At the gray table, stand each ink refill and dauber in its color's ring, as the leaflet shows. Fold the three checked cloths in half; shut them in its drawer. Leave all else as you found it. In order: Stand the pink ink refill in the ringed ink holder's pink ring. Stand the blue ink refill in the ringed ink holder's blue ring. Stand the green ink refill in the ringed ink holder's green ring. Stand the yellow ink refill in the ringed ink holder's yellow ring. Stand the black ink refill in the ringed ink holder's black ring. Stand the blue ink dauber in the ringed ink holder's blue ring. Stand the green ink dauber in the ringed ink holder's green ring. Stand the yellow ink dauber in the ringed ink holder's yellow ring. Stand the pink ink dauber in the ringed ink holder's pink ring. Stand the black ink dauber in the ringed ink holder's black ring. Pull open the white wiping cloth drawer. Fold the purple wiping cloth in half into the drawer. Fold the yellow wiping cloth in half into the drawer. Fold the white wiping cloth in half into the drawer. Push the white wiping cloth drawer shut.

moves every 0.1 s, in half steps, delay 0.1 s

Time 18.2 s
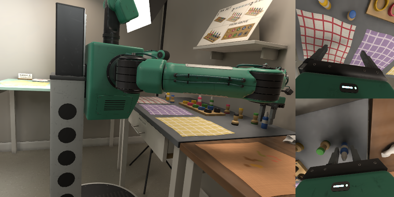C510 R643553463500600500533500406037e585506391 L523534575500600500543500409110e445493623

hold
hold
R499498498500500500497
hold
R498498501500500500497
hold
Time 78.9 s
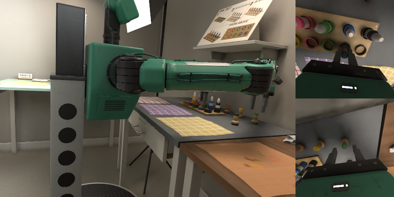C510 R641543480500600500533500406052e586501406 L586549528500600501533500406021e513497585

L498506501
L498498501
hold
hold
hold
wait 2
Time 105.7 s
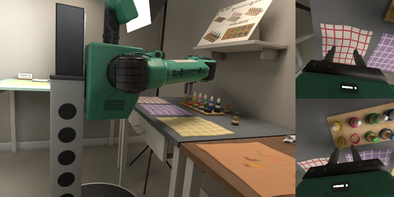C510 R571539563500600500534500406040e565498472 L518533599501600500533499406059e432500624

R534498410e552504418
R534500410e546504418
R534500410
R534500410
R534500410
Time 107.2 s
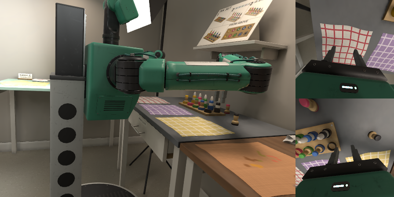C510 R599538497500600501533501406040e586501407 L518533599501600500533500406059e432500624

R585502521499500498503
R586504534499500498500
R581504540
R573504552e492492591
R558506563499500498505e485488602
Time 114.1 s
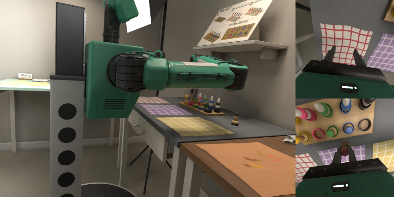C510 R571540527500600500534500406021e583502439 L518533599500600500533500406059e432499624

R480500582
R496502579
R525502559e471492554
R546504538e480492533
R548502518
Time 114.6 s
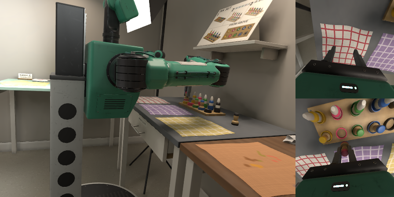C510 R568541551500600500534500406021e574501459 L518533599501600500533500406059e432499624

R533500509
R518498502
hold
hold
hold
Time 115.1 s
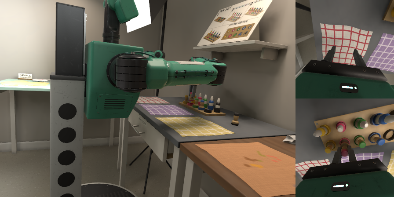C510 R576542554500600500534500406021e573501462 L518533599501600500533500406059e432499624

R499500498
R499502498
R499506498
R502508499
R502510499
R501510497
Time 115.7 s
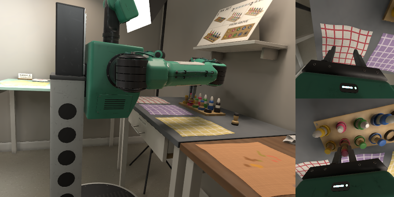C510 R576543554500600500534500406021e573501462 L518533599501600500533500406059e432499624

R499510498
R499508498
R499508498
R499510496
R499510496
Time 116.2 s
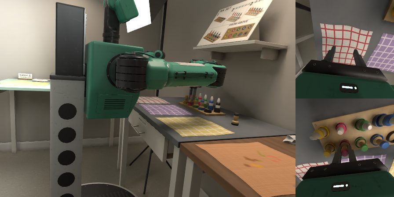C510 R576547554500600500534500406021e573503462 L518533599501600500533500406059e432499624

R499496498
hold
R499492498
hold
hold
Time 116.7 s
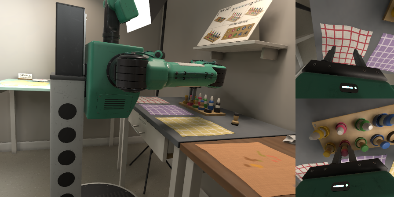C510 R576547554500600500534500406021e573503462 L518533599501600500533500406059e432499624

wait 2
R496498495
R496500495
R497504497
R499508496
R499508496
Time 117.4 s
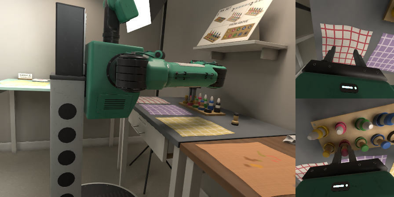C510 R576548554500600500534500406021e573504462 L518533599501600500533500406059e432499624

R499508498
R499510498
R499510496
R499498498
hold
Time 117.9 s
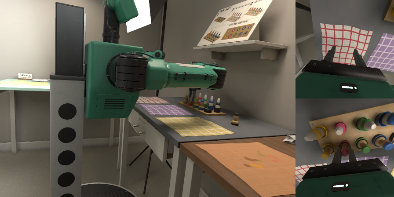C510 R576550554500600501534501406021e573505461 L518533599501600500533500406059e432499624

hold
R499498496
hold
hold
R499498496500500500519
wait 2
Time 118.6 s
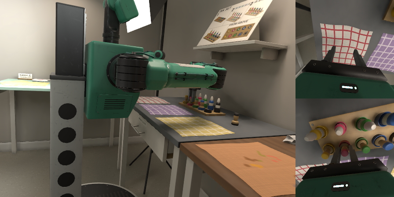C510 R576550554500600500534500406027e573505462 L518533599501600500533500406059e432499624

hold
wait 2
R497480497
R495462493
R498444484
R503440469
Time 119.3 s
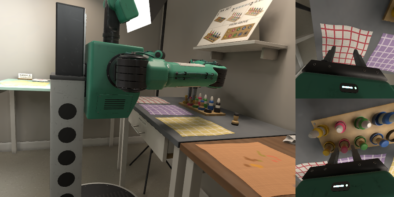C510 R575545553500600500534500406040e573504461 L518533599501600500533500406059e432499624

R515458443
R527484424500500500503e533496430
R533498413
R535500412
R534500414
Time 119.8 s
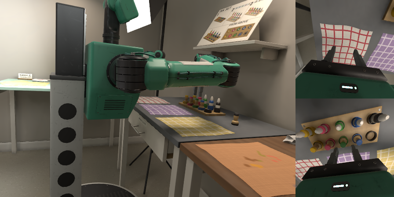C510 R581538536500600501534501406043e580500447 L518533599501600500533500406059e432499624

R534500414
R533500413
R533502413e515502422
R533502413
R533500413500502500503
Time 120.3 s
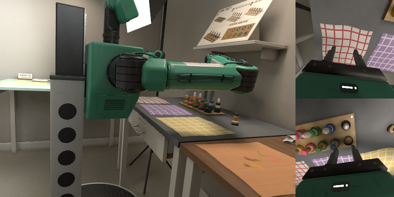C510 R590539513500600501534500406043e586503424 L518533599501600500533499406059e432499624

R534500414
R536502414
R536504414
R538508415500500500503e495502429
R539510417
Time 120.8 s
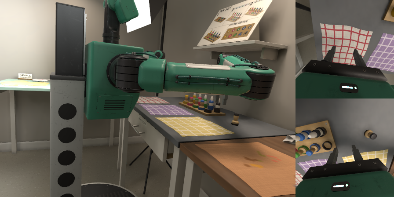C510 R599540490500600501533501406049e586505402 L518533599501600500533499406059e431499624

R540512419
R537512428
R532512439498500501503
R523508455
R514504469
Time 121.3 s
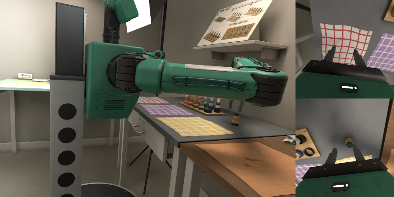C510 R608543473500600501533501406052e583507385 L518533599501600500533500406059e431499624

R507502485
R502500493
hold
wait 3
R498498501
hold
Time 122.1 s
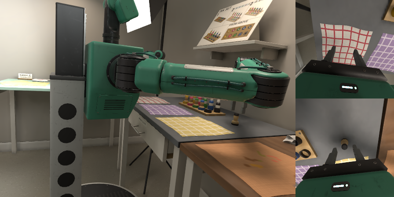C510 R611544468500600500533500406052e582507382 L518533599501600500533500406059e432499624

hold
hold
R499504498502500499497
R499510498
R497516499500500500497
R497520499500500500492
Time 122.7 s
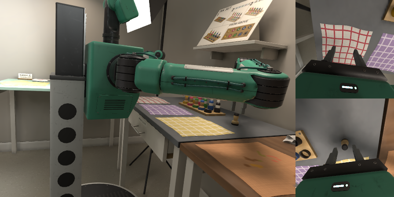C510 R611545469500600501533501406049e582508382 L518533599501600500533500406059e432499624

R497522499
R499522498500500500496
R499520498
R499518498
R497514499
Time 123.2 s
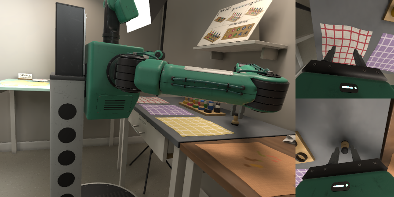C510 R611551469500600500533500406037e582511382 L518533599501600500533500406059e432499624

R497508499
hold
hold
hold
R499498498500500500497
hold
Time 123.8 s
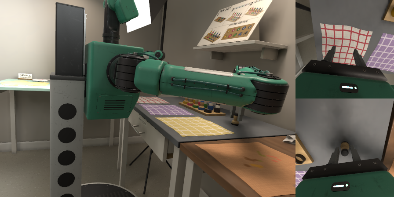C510 R610553469500600500533500406037e582512381 L518533599501600500533500406059e432499624

hold
R498498501500500500497
hold
R499498498500500500497
hold
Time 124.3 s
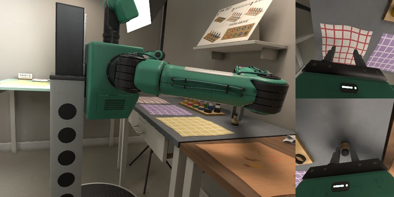C510 R610553469500600500533500406028e582512382 L518533599501600500533500406059e432499624

R499498498500500500497
hold
R497500499502498499497
Re500496500
R499498498500500500497
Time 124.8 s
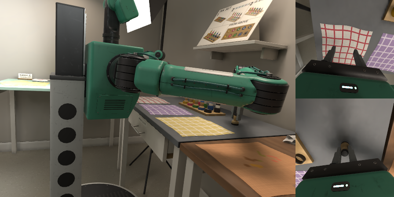C510 R610553469500600501534501406022e582512381 L518533599501600500533500406059e432499624

hold
R499498498500500500497
hold
R497498499
hold
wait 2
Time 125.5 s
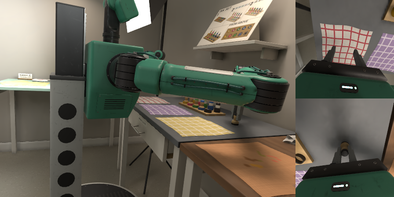C510 R610553469500600500533500406021e582511381 L518533599501600500533500406059e431499624

R498484501
R496468506
R490452514
R487448526
R478460545
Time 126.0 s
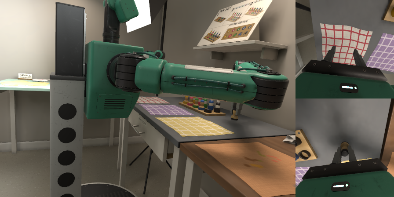C510 R609546471500600501533501406021e583509383 L518533599501600500533500406059e431499624

R470480561
R465492567e513492563
R464496569e509488563
R464498569499500498500e508496567
R464500569e506502573
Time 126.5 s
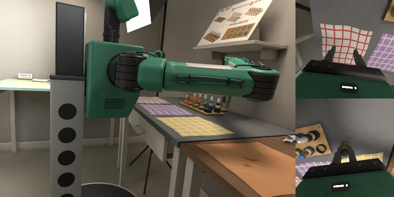C510 R602542488500600500533500406021e586505397 L518533599501600500533500406059e431499624

R464500569e504498571
R465498567
R470498561
R473498553
R480500538
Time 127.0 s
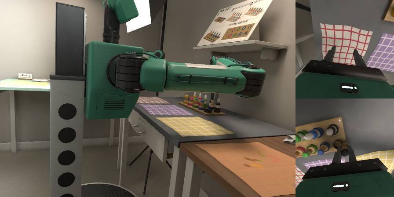C510 R593542507501600500533499406021e587505415 L518533599501600500533500406059e431499624

R487498522
R493498509
hold
hold
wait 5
R499500496
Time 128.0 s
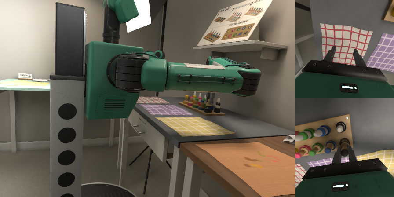C510 R591542512501600500533500406021e586505421 L518533599501600500533500406059e431499624

R499504496
R499508496
R499508498
R499510498
R497510499
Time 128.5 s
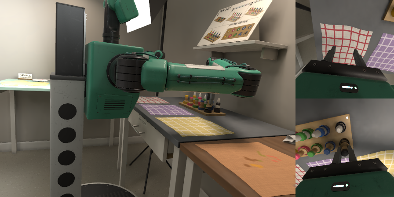C510 R591544511501600500533500406021e586506420 L518533599501600500533500406059e431499624

R499510496500502500500
R499508496
R499510496500500500500
R499510498
R499510498
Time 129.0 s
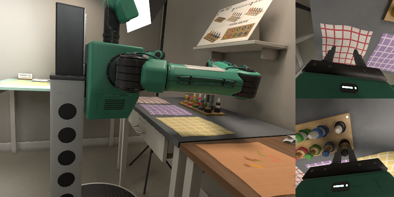C510 R591547511500600500533500406021e586508420 L518533599501600500533500406059e431499624

R499512498
R499510498
R499508496
R499506496
R499506498
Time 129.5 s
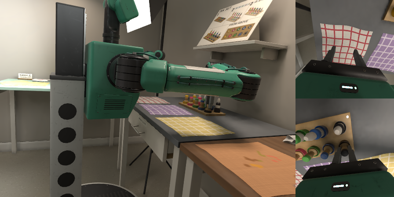C510 R591550511500600500533500406021e586509420 L518533599501600500533500406059e431499624

hold
R499498498
hold
hold
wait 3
R499498498500500500519
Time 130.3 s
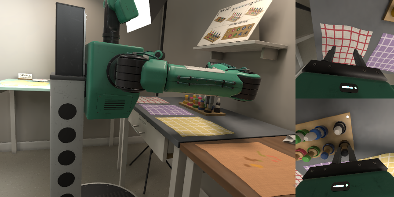C510 R591550511500600500533500406021e586509420 L518533599501600500533500406059e432499624

hold
hold
hold
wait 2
R499486496
R496472495
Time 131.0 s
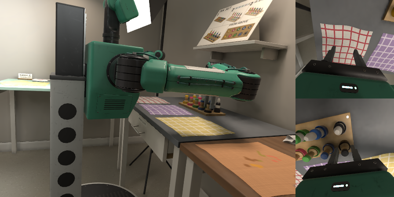C510 R591550511500600500533500406040e586509420 L518533599501600500533500406059e431499624

R493454494
R491444488500500500503
R492444473e500452478
R492452456500500500503e500448461
R493464443e501470451
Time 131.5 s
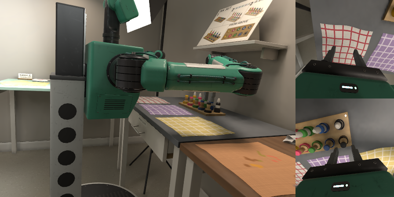C510 R589539509500600500533500406043e586502418 L518533599501600500533499406059e431499624

R493476436500500500503e500492444
R496482438e499494447
R495486446e497486452
R496490461e496484467
R498494473
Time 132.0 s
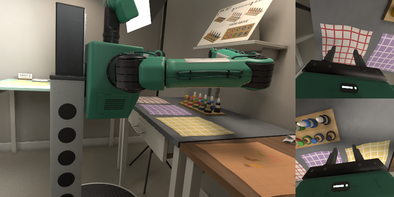C510 R588532494501600500533500406049e586497403 L518533599501600500533500406059e431499624

R499496485
hold
hold
hold
B498500500
R499498498 B491502499
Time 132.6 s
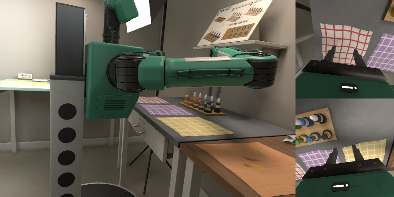C510 R587532491501600500533500406049e585496400 L518533599501600500533500406059e432499624

B480504497
B469507495
B460509495
B452510494
B445512492
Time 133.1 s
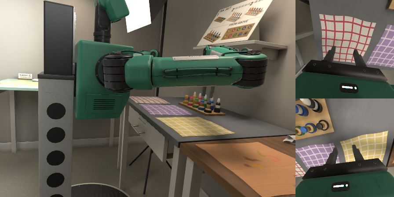C510 R575531486501600500532500405049e572495396 L507532595501600500532500405059e421499622

B440513491
B436514491
B434514491
B433515491
B434515491
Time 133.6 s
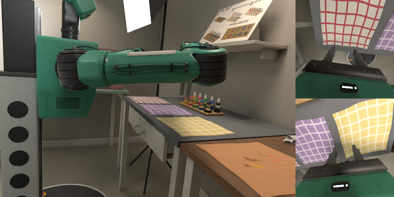C510 R544531475501600500529500404049e538495385 L479533586501600500529500404059e394499615

B438514491
B443512492
B449511493
B456509494
B465507495
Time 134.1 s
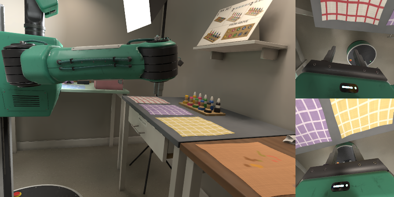C510 R512531465501600500526500403049e503496375 L451533578501600500526500403059e367499610

B475505496
B486504498
hold
hold
hold
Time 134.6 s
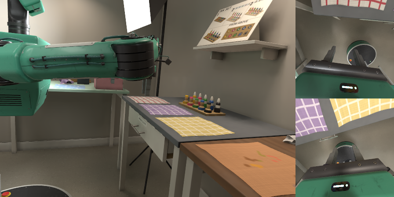C510 R500531462501600500525500403049e491496372 L440533576501600500525500403059e357499608

hold
hold
hold
hold
R496502500499494498500
